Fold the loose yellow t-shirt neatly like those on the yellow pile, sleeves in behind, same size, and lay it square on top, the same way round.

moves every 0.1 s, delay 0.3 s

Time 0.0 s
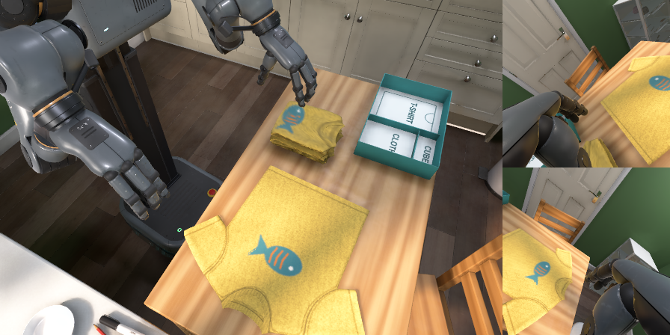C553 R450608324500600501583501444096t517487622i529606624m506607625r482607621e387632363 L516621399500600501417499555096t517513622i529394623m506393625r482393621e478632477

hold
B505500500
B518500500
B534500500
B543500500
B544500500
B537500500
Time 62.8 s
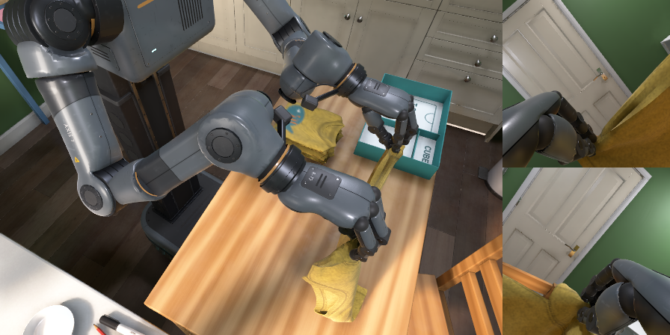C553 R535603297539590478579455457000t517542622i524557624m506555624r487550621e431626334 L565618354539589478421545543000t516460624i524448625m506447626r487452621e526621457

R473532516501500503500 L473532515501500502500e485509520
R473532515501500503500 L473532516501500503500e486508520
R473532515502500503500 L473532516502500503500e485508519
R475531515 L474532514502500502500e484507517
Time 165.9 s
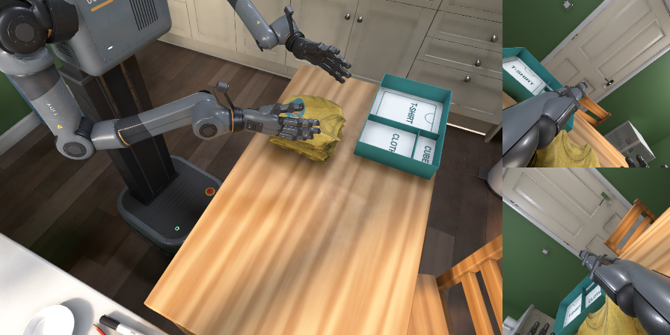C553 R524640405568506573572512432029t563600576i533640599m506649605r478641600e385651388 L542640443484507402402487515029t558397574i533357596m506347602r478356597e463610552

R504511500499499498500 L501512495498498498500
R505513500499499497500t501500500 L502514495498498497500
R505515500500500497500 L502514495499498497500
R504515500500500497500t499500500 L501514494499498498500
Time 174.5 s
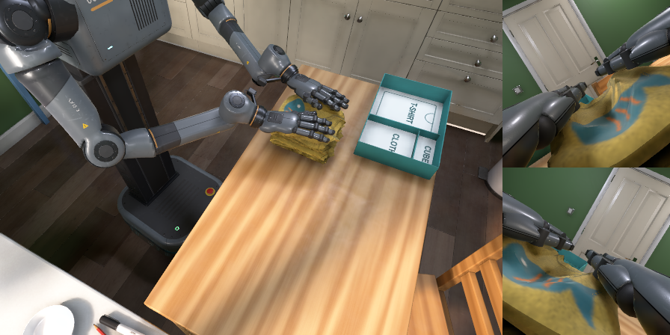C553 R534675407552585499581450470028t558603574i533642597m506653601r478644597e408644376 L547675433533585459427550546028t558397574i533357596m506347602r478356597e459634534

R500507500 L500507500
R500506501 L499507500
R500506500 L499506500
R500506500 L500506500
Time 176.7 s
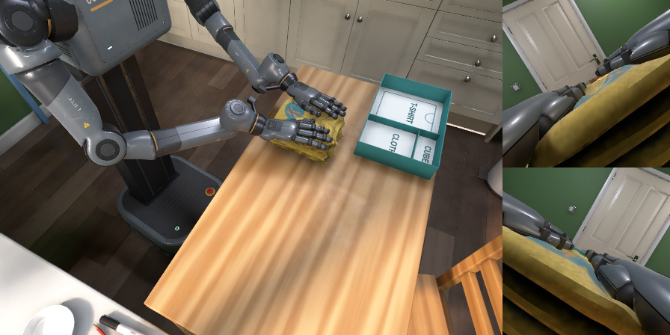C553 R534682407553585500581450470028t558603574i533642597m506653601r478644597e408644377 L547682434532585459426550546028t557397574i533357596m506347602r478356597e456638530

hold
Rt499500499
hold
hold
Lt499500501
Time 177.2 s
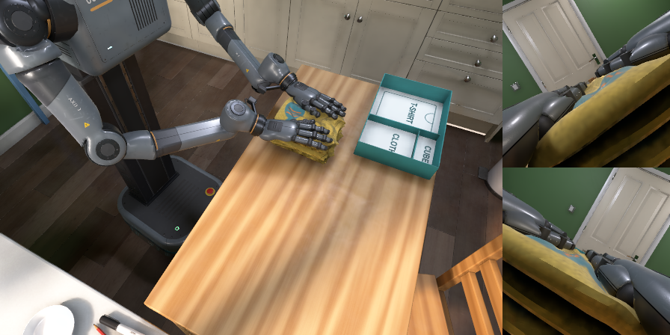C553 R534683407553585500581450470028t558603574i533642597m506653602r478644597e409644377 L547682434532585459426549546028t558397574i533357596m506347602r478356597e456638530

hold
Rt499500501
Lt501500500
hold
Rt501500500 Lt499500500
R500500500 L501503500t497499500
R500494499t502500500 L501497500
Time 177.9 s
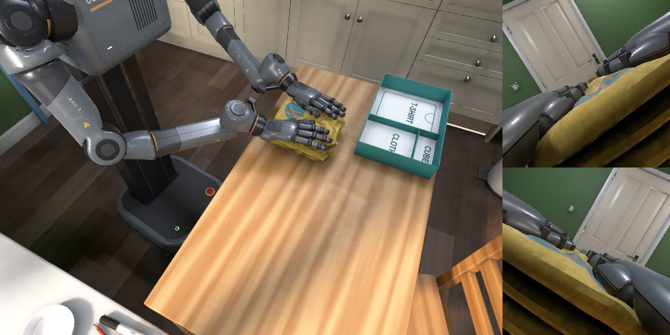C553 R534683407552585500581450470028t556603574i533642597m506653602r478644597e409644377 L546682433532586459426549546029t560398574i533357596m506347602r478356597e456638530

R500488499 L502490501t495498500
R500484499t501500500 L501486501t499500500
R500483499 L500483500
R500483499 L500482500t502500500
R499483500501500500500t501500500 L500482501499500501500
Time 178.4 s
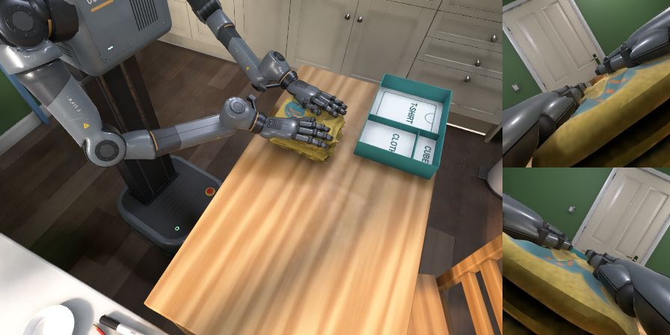C553 R534680407552585499581450470028t559603574i533642597m506653602r478644597e408645377 L547680434532585459426550546028t556396574i533357596m506347602r478356597e457637531

R494483500506500500500e494500493 L498483505496500505500
R488483500512500500500e488501492 L494483509493499509500t501500500
R486483499514501500500e485502493 L492482510492499511500t500500499
R486483499514501500500t498501500 L492482510492500511500t501500500
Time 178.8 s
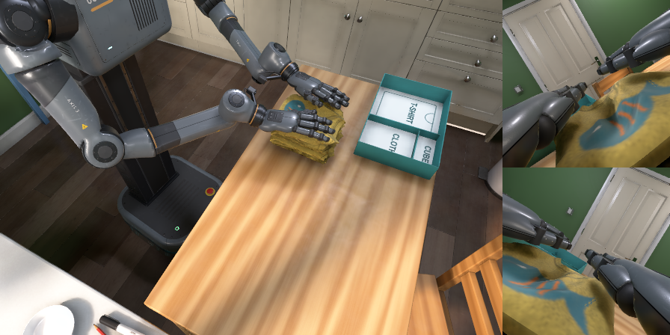C553 R534672407552585501581450469028t560603574i533642597m506652602r478644597e408644375 L547672434531585458426549545029t558397574i533357596m506347602r478356597e460633535

R487484500514500500500 L492483510491500511500t497499500
R487483500514500500500 L493483511491500511500t494498501
R486483500514500500500t501500500 L492484511492500511500t496499500
R486484500514500500500t501500500 L492483511492500511500t499499500
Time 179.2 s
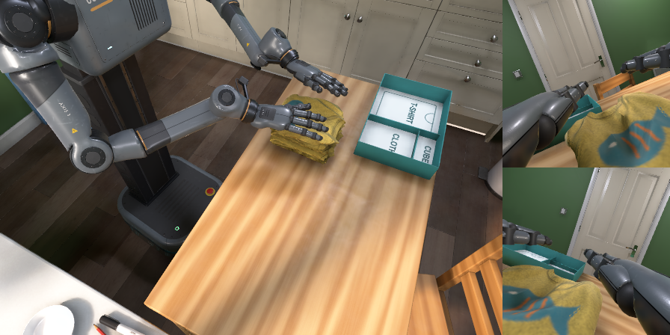C553 R528665407552583518581458459029t560603574i533642597m506652602r478644597e402645372 L543665438518583448418542539029t560398574i533357596m506347602r478356597e462624543

R487484499514501500500 L492483510491499511500t502501500
R487484499514501500500 L492484510491499511500
R487484500514500500500t499500500 L492484511492500512500t501500500
R487485500513500500500t498501500 L493485510492500511500
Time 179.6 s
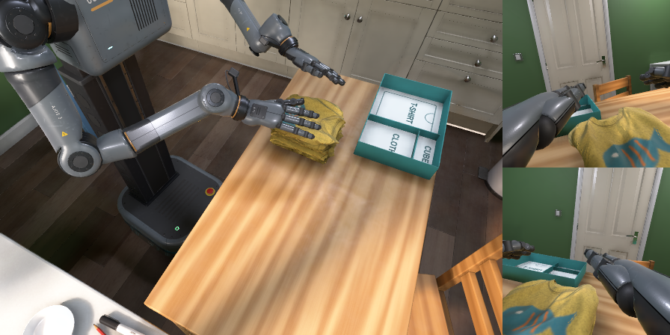C553 R522657408553577536581468450029t560603574i533642597m506652602r478644597e395646370 L539657443504578437411532533028t557396574i533357596m506347602r478356597e462613550

R492490500508500500500 L495490505495500506500
R497496500503500500500
R500500500 Lt501500500
Rt500499500 L501501500
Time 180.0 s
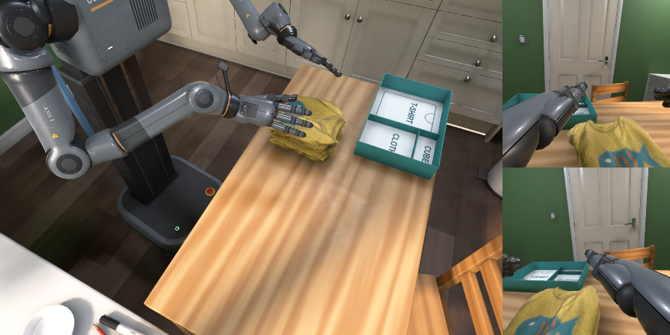C553 R516650408553569550580478444028t559603574i533642597m506652602r478644597e389646369 L535651447493569428407521529029t559397574i533357596m506347602r478356597e461603556

hold
Rt499500500
R500501499498497500500e502495490 L502500499497499502500t498499500
R501502496494492500500e504489477 L506500498492497506500
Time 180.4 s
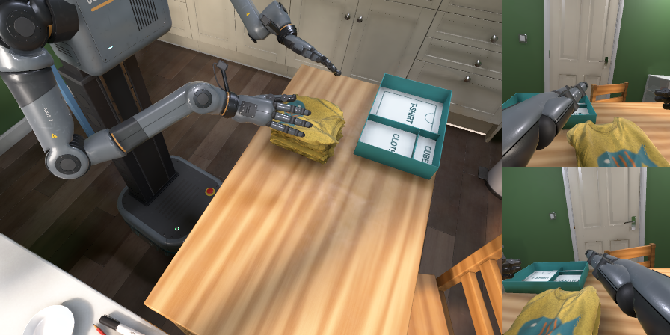C553 R516650408553568550580479444028t558603574i533642597m506652602r478644597e389646369 L535650447493569428407521529029t560397574i533357596m506347602r478356597e461602556

R501504493491489499500e506485470 L508500496488496508500
R501504492490487499500e506482468 L509500496487496508500t500501500
R501503493491487500500e508480469 L509500496487496507500t501501500
R501502494491487500500 L508501497487495507500t499500500
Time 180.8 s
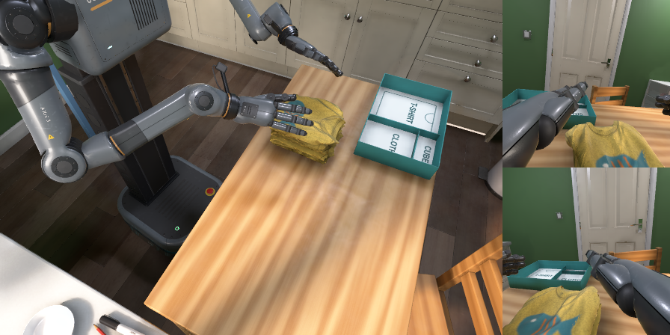C553 R516650407549571550584476452028t558603574i533642597m506652602r478644597e390644365 L537650446491562422405518525029t559397574i533357596m506347602r478356597e461604555

R500503494490487499500 L509501497487495508500
R500504493490487499500 L509500496487496508500
R501504493491487500500 L508500496487496508500
R501503493491487500500 L508501496487495508500
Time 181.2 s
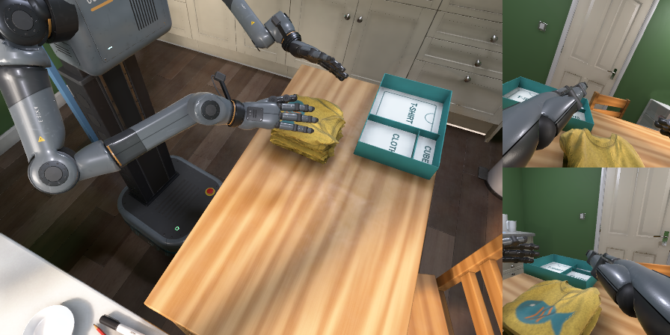C553 R517652404540578548591469473028t557603574i533642597m506652602r478644597e393636351 L540650444491544411402511515029t559397574i533357596m506347602r478356597e459612552

R500503494491487499500 L508500496487495508500
R500503494491487499500 L508501496487495508500
R502504495491488499500 L507503496490496506500
R506506496493489497500 L504508496495497503500
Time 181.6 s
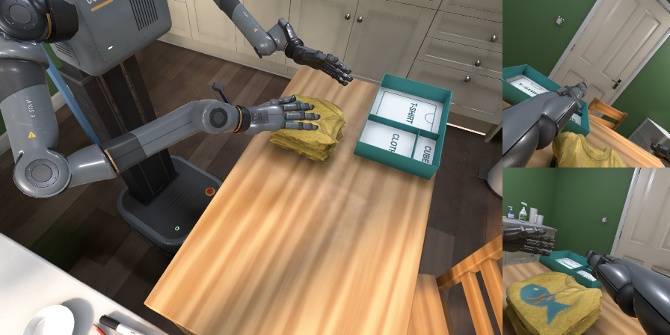C553 R517653401532584543594466497028t557603574i533642597m506652602r478644597e398624340 L544649442493524403400501508029t558397574i533357596m506347602r478356597e458619548

R509507497494489496500 L502509497498497501500
R509507498494489496500 L501510497498497501500
R509507498494489495500 L501511497498497501500
R509508498494489495500 L501511497499497501500
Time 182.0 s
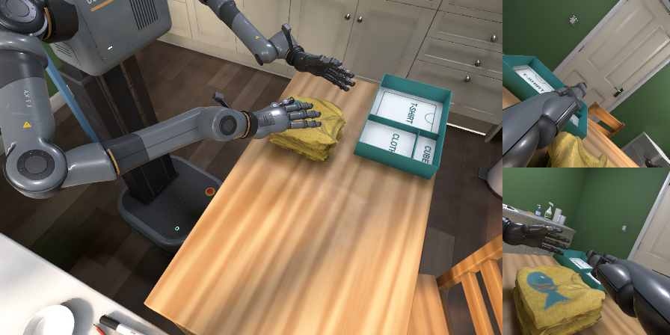C553 R519656399528588538591463518028t557603574i533642597m506652602r478644597e404613334 L547651440497512401400495503029t558397574i533357596m506347602r478356597e457626543

R509508498494489496500 L501511497499498501500
R509507498494489496500 L501511496498498501500
R509507498494489496500 L501511496498497501500
R509508498494489495500 L501511497499497501500
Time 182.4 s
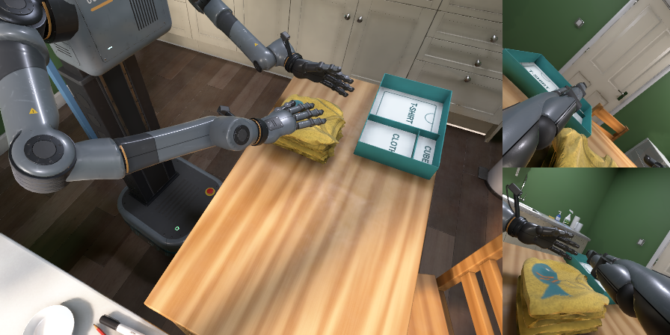C553 R523659398529589535583459537028t557603574i533642597m506652602r478644597e412604332 L548655438501509400400493498029t558397574i533357596m506347602r478356597e454631539

R509508497494489495500 L501510497499497501500
R509508497494489496500 L500511497498498501500
R507505498496492497500 L500508495
R504502499498496499500 L498504494500499500500
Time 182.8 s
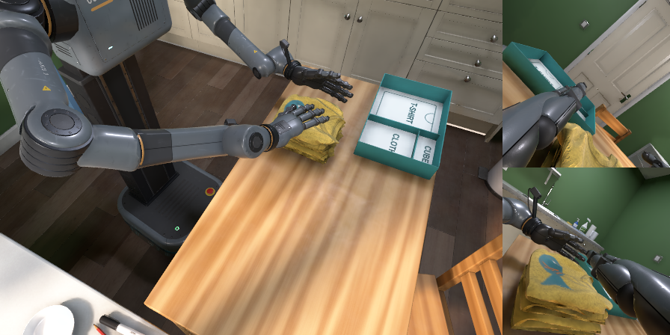C553 R527662397530590531573457554028t557603574i533642597m506652602r478644597e422593334 L548660437505507400400492495029t558397574i533357596m506347602r478356597e451635534

L496500493500499500500
R499499500 L495500493
L496500492
L497500492
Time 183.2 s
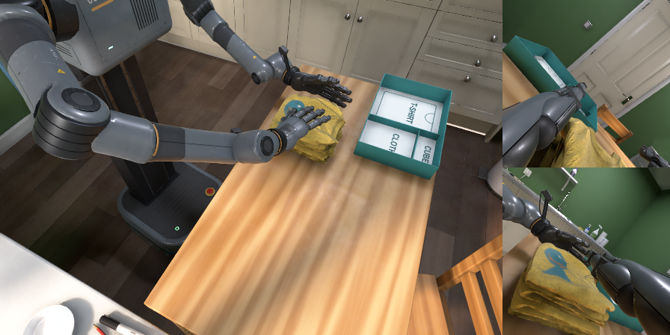C553 R530664396530591529565458563028t557603574i533642597m506652602r478644597e430586337 L548663434506505400401491493029t558397574i533357596m506347602r478356597e450638531

L497500493
L496501493
L495500493
L495500493
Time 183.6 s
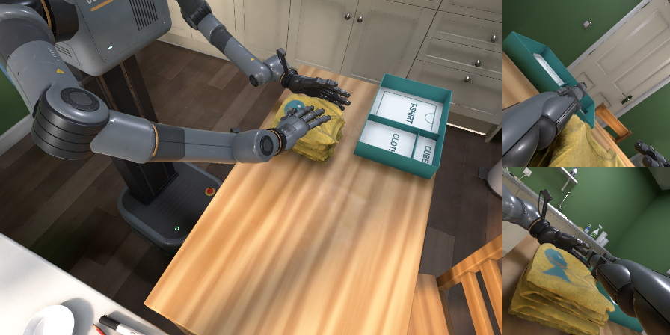C553 R530664396530591529565458563028t557603574i533642597m506652602r478644597e430586337 L546662431506505400401491493029t558397574i533357596m506347602r478356597e448640528

L496500493
L497500492
L497500494
L498500497
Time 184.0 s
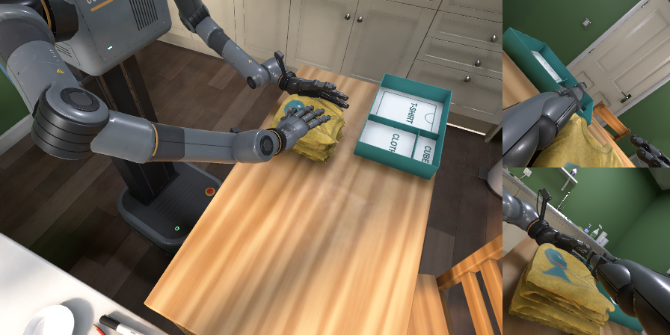C553 R530663396530591529565458563028t557603574i533642597m506652602r478644597e430586337 L544663428506505400401491493029t558397574i533357596m506347602r478356597e446642526

hold
L500500500
hold
hold
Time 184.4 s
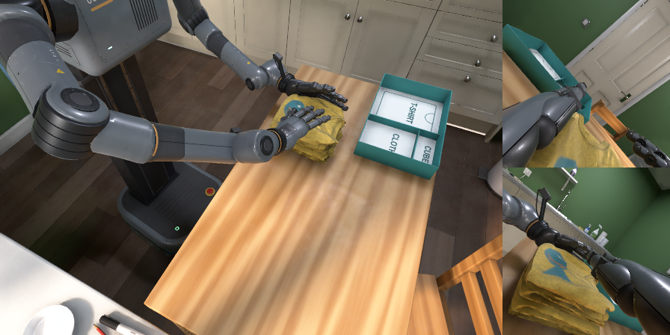C553 R530664396530591529565458563028t557603574i533642597m506652602r478644597e430586337 L544663426506505400401491493029t558397574i533357596m506347602r478356597e445643524

L499497502498501500500
L499493503497502500500
L499492504496502501500
L499492504496502501500
L499493504496502500500
L499492503495502500500
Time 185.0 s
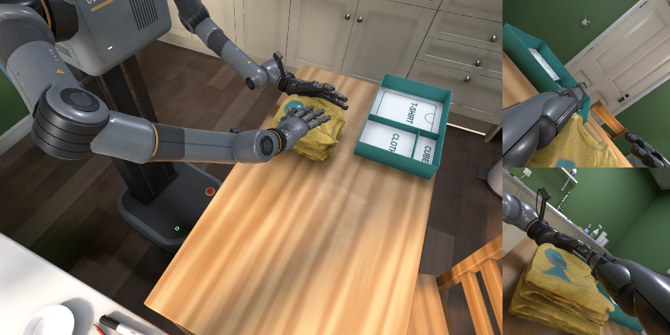C553 R530664396530591529565458563028t557603574i533642597m506652602r478644597e430586337 L543661426505503400401491495029t558397574i533357596m506347602r478356597e447642525

L497493504495503500500
L496493505494504500500e507494508
L496493505493504500500e507493508
L497494504494504500500e509492509
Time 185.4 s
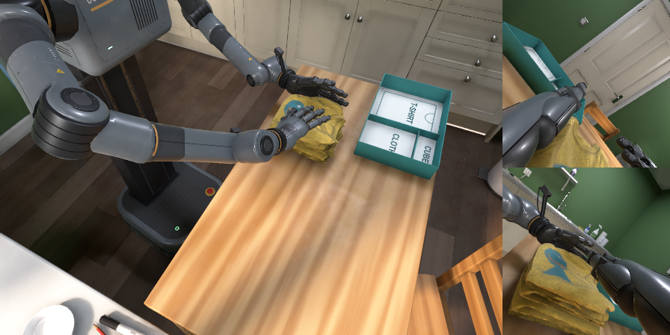C553 R530664396530591529565458563028t557603574i533642597m506652602r478644597e430586337 L543658428502496400401490498029t558397574i533357596m506347602r478356597e449639529

L497496501496504500500e508494506
L497499498498503501500e505497503
L497499497
L497499497499502500500
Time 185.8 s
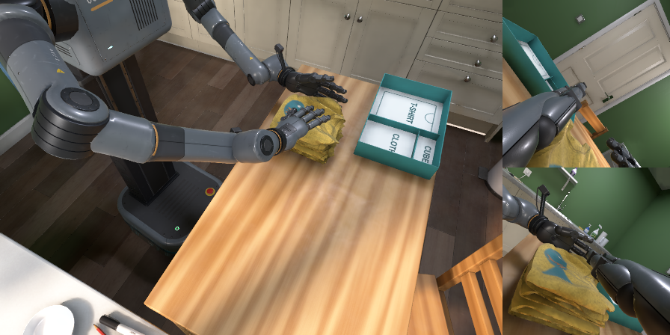C553 R530663396530591529565458563028t557603574i533642597m506652602r478644597e430586337 L541655430497487401401490505029t558397574i533357596m506347602r478356597e452636533

L497499497
L498499497500502501500
L497500496500502501500
L497500496499502500500
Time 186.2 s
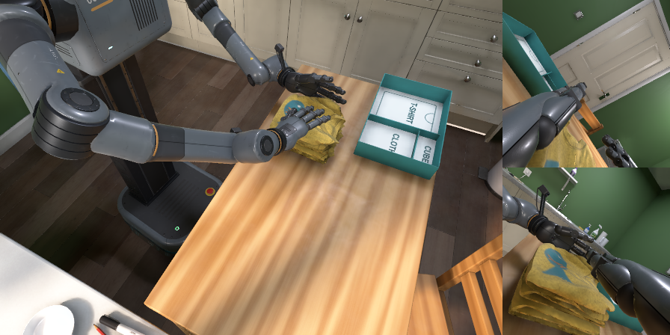C553 R530664396530591529565458563028t557603574i533642597m506652602r478644597e430586337 L540654429493485401401489508029t558397574i533357596m506347602r478356597e454635534

L497500497499502500500
L497500497500502501500
L497500497500502501500
L497499497499502500500
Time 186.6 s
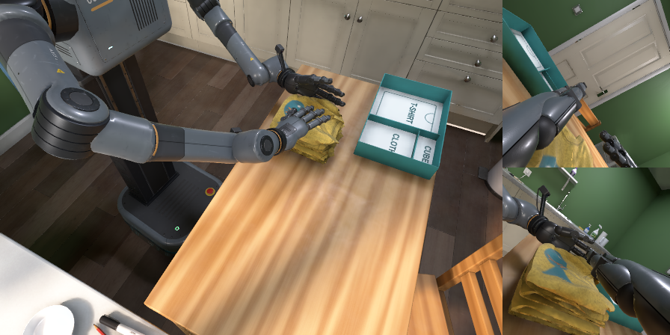C553 R530664396530591529565458563028t557603574i533642597m506652602r478644597e430586337 L538654428491484402401489511029t558397574i533357596m506347602r478356597e456635534

L498500498
hold
hold
hold
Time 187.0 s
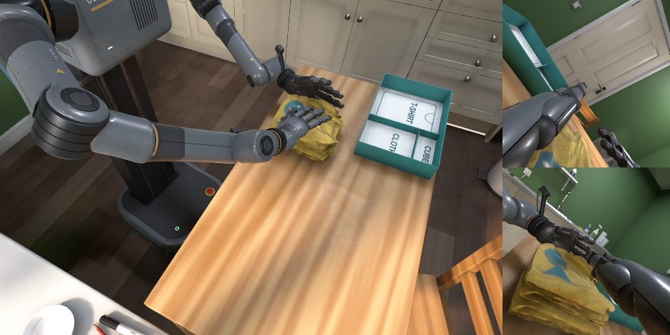C553 R530663396530591529565458563028t557603574i533642597m506652602r478644597e430586337 L537654426488483402402488514029t558397574i533357596m506347602r478356597e457634534

R503505505
R506510510500500499500
R507512512501500499500
R507512512
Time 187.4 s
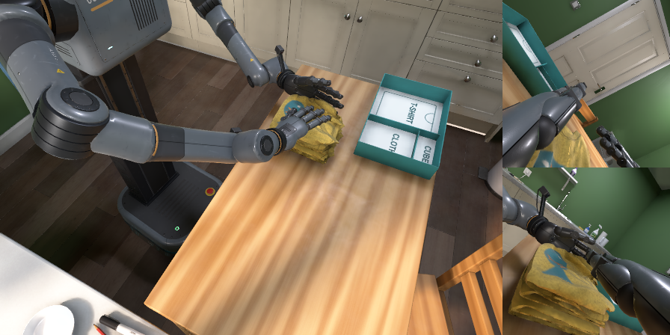C553 R530664396530591529565458563028t557603574i533642597m506652602r478644597e430586337 L537654426488483402402489514029t558397574i533357596m506347602r478356597e457634534

R507511512500500499500
R506511512 L500499500
R505510509501500499500 L501500501
R504509507 L501500501501499500500
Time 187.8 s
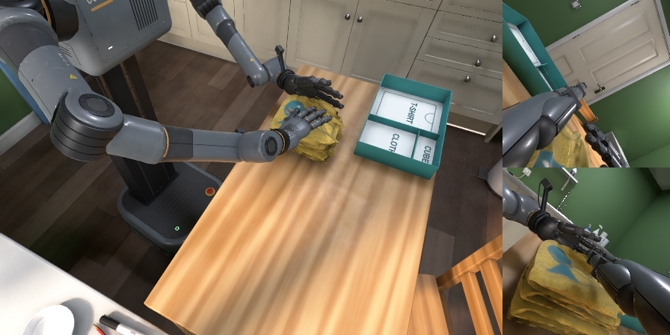C553 R533669402531590530565457563028t557603574i533642597m506652602r478644597e433592341 L537654426488483402402488514029t558397574i533357596m506347602r478356597e457634534

R503508506 L501500500501498500500
R503508505500500499500 L501500499501498499500
R503508506501500499500 L501501500501498499500
R503508506
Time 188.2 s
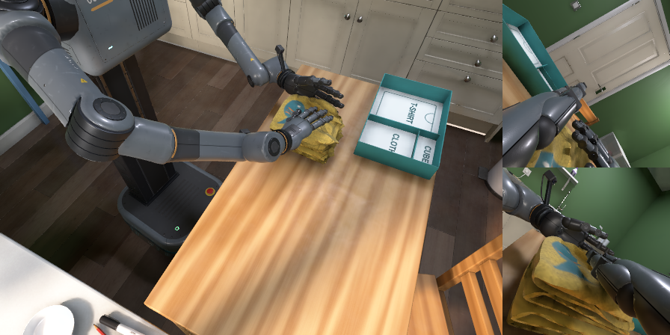C553 R535673406532590531565456562028t557603574i533642597m506652602r478644597e435597344 L538654427489484402402488513029t558397574i533357596m506347602r478356597e457634534

R503508506500500499500 L501501500501498500500
R503508505500500499500 L501501500501498499500
R503506506501500499500 L501501501502498499500
R503503506 L502501501502498499500
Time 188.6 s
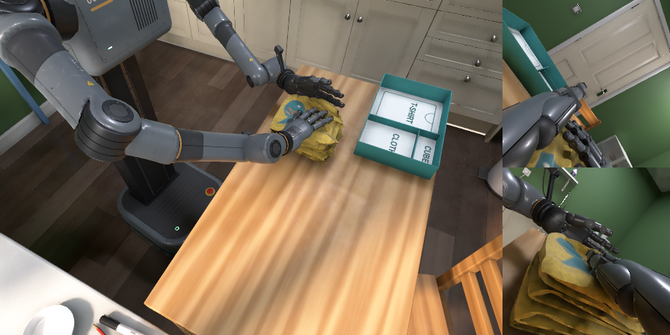C553 R536677408532589532564455562028t557603574i533642597m506652602r478644597e436601347 L538654426491485402401489511029t558397574i533357596m506347602r478356597e455635533

R503502506 L502501500502497499500
R503503506500500499500 L503501500502497499500
R503503506t501500500 L502501501502497498500
R503503506 L502501501503497498500
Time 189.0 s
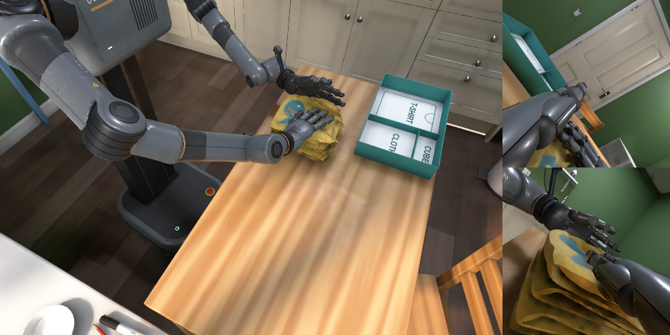C553 R538679411533588533564453562028t557603574i533642597m506652602r478644597e437604350 L539655427494488401401491507029t558397574i533357596m506347602r478356597e453637532

R503503506501500500500 L502501501503497499500
R503503506501500499500 L503501501502498499500
R503503506 L503502501502498499500
R503503506t499500501 L502502501502497499500
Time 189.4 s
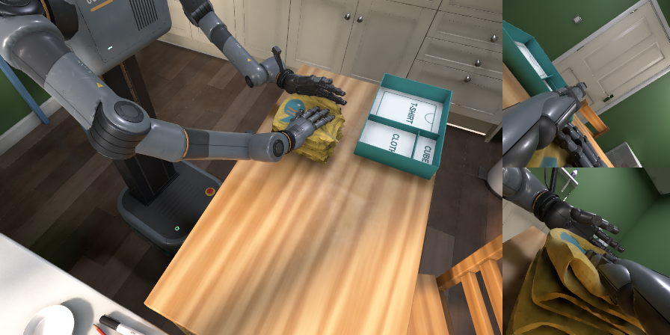C553 R539680413534588533563453561028t559603574i533642597m506652602r478644597e438606353 L540655427498492400400493502029t558397574i533357596m506347602r478356597e450639530

R502503504m500501500
hold
Rt500500501 L501500500
R501502501t501500500
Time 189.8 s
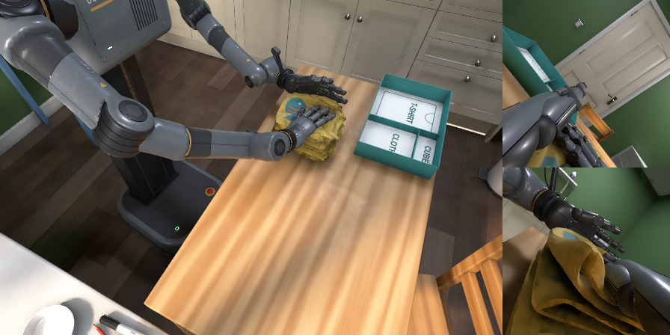C553 R540681416535587534563451561028t559603574i533642597m506653602r478644597e439607355 L541656427502495400400494498029t558397574i533357596m506347602r478356597e447640528

Rt499501500m500501499
Rm500501498
Rm500501498
Rt497501500m500501498 L501501500
Rt500500499m500502497
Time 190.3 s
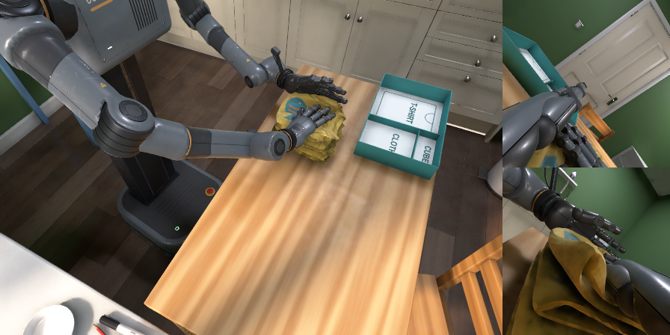C553 R540681416535587534563451561029t559603574i533642597m506653601r478644597e439607355 L541656427502495400400494498029t558397574i533357596m506347602r478356597e447640528

Rm500502496
Rm500502496
Rm500502495
hold
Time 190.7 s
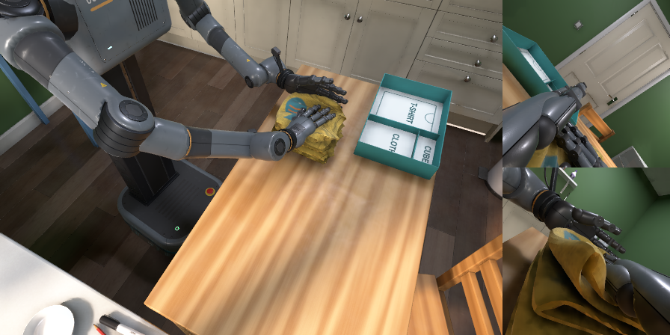C553 R540681416535587534563451561027t556604574i533642597m506652603r478644597e439607355 L541656427502495400400494498029t558397574i533357596m506347602r478356597e447640528

R499502500m500504492
R498502498t501500501m500500499
R497502496t502500501m500498504
R497503495m500496507
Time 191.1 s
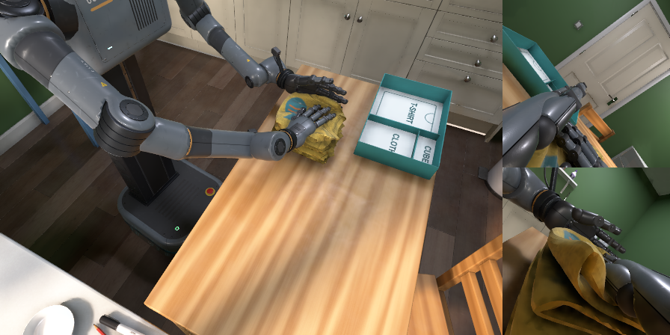C553 R540681416535587534563451561028t557603573i533642597m506653600r478644597e439607355 L541656427502495400400494498029t558397574i533357596m506347602r478356597e447640528

R497503493m500498504
R497502493t496501500m500500501
R497502493t494503501
R497502493t493503501
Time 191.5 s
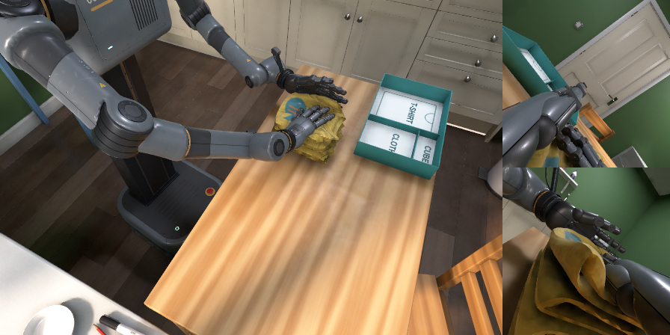C553 R539681415534588534563452561029t560602574i533643596m506653601r478644597e438607354 L541656427502495400400494498029t558397574i533357596m506347602r478356597e447640528

R497501494t495502500m500500499
R497497495t501500500m500501499
R498494495t502499500m500500499
R498492496m500499500
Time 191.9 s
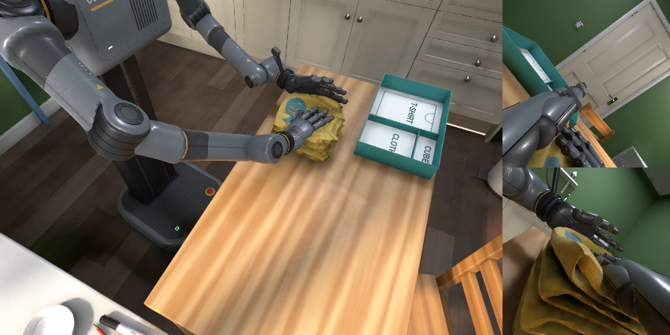C553 R538681413535588534563452561028t557604574i533643596m506653601r478644597e437607353 L541656427502495400400494498029t558397574i533357596m506347602r478356597e447640528

R498491498m500499501 L501499502501500499500
R499488498 L503499506503501499500
R499486498t499501500 L504499509503502500500
R498487497500500501500 L505499511503502500500
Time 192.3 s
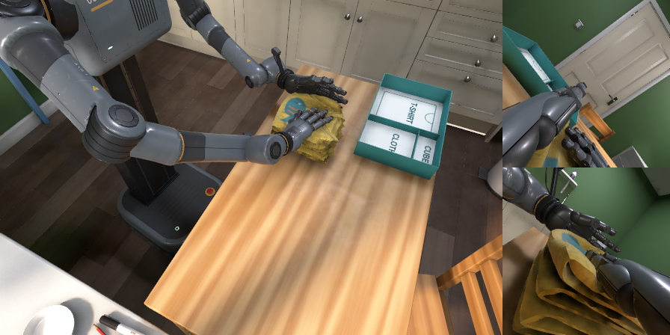C553 R537679411535588533563452561028t558603574i533643597m506653601r478644597e436606350 L541656427502495400400494498029t558397574i533357596m506347602r478356597e447640528

R498487498499500501500 L505499510503502499500
R499487497t501500500 L504499509503502499500
R498488495t499500500 L502498509506502498500
R496490493500500501500t499500500 L498496509510503496500
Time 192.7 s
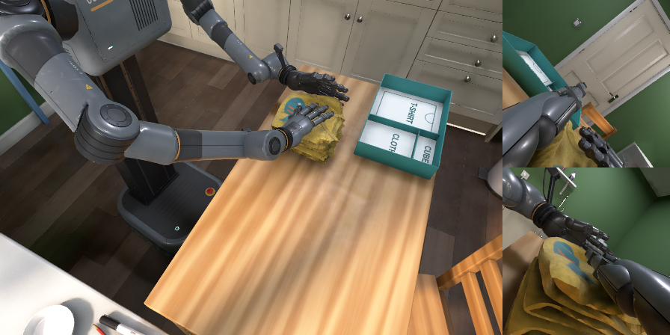C553 R537674410534588533563452561029t559603574i533643597m506653601r478644597e435602347 L543656431500499400400495500029t558397574i533357596m506347602r478356597e450637532

R495492492 L495494509512503494500
R494493491499500501500 L494494508513504493500
R494493491499500501500 L494494507513504493500
R495493491 L495494508513504493500
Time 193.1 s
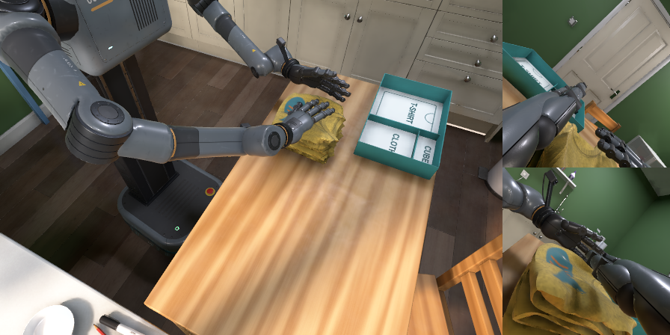C553 R536669408534588532564453561028t558603574i533643597m506653601r478644597e434598344 L544656435496509400400498504029t558397574i533357596m506347602r478356597e454632538

R495493491500500501500 L495494508513504493500
R495493491499500501500 L494495507513504493500
R495493492499500501500 L494495507513504493500
R495493491 L494494507513504493500
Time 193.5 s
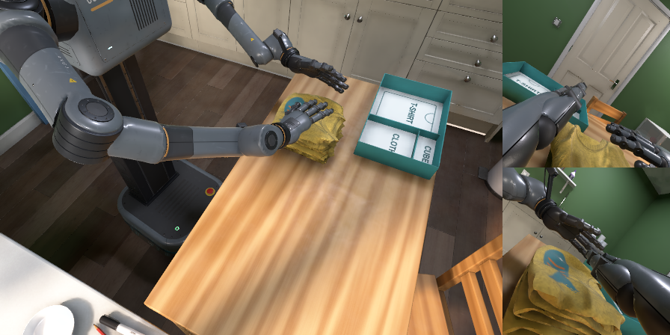C553 R533666404533589531564454562029t558603574i533643597m506653601r478644597e432594341 L541654439493529405401507510029t558397574i533357596m506347602r478356597e455624545

R495492491500500501500 L494494507513504493500
R495492490499500501500 L494495507513504493500
R495493491 L494495507513504494500
R495493491499500501500 L494494507513504494500
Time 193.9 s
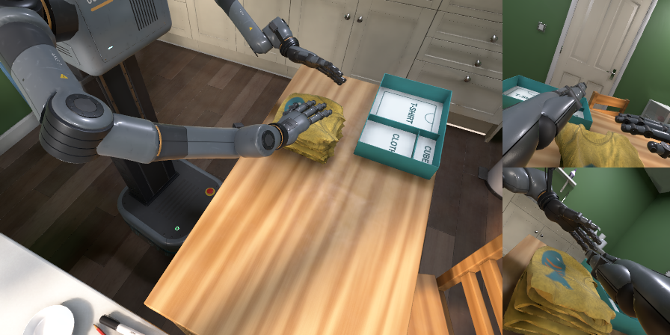C553 R531663400532590530565456562029t558603574i533643597m506653601r478644597e430589338 L538652442492548413403515517029t558397574i533357596m506347602r478356597e457615551

R496494493 L495496505510504495500
hold
hold
hold
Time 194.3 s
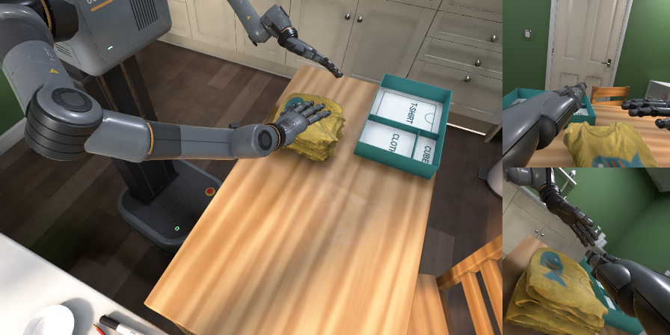C553 R529659396531590529565457563029t558603574i533643597m506653601r478644597e428584335 L536651446492566425406519527029t558397574i533357596m506347602r478356597e460604555

hold
hold
R500500500
hold
hold
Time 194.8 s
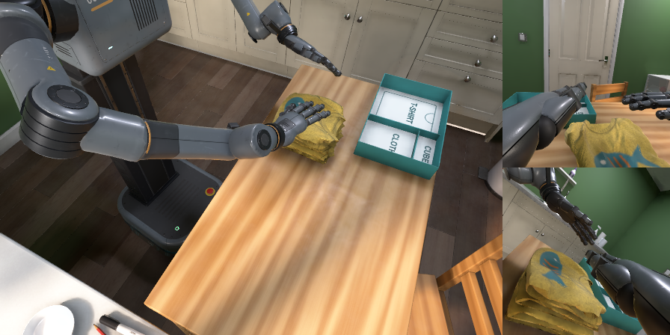C553 R529659395531591529565458563029t558603574i533643597m506653601r478644597e428583335 L535650447492569428407520529029t558397574i533357596m506347602r478356597e461602556

R501501502 L504500499495498503500
R501502504 L507500497489496506500
R501502504 L509500497487495508500
R501502504501500500500 L509500497487496508500
R501502504 L509500496487496508500
R501502504 L508500496487495508500
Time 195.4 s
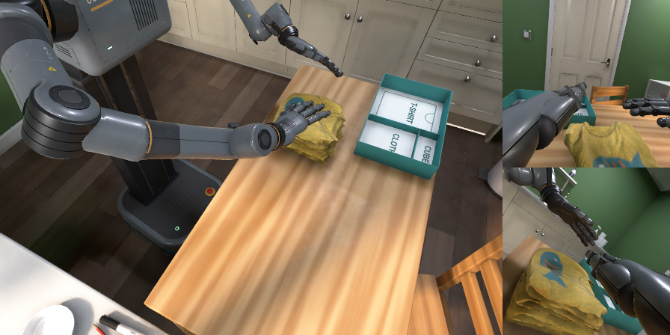C553 R529659396531591529565458563029t558603574i533643597m506653601r478644597e428584336 L537650446492562422405518525029t558397574i533357596m506347602r478356597e460605555

R501502504500500499500 L508500496487495508500
R501502504 L508501496487495508500
R501502504 L508501496487496507500
R501502504 L509501496487495507500
